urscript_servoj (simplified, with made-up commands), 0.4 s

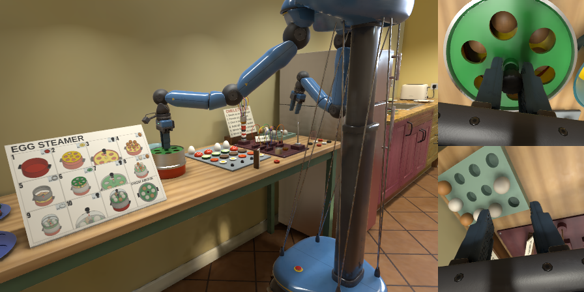R joints 8 -4 135 0 -115 -83, 418 -263 199, 29 -4 -96, -92 25 -29, 47. L joints 50 44 53 0 -97 -150, 468 676 140, 0 0 -100, 99 -17 0, 23. Torso joints 809. Base. Camera -654 1272 446, 75 -61 -25, -64 -77 -5
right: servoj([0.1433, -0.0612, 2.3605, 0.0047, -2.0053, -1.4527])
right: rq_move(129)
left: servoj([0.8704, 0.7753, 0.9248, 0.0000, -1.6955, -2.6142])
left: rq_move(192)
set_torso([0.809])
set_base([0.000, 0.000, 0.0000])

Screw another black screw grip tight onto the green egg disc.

right: servoj([0.1420, -0.0615, 2.3594, 0.0039, -2.0041, -1.4519])
left: servoj([0.8705, 0.7790, 0.9129, -0.0001, -1.6887, -2.5881])
left: rq_move(143)
set_base([0.000, 0.000, -0.0002])
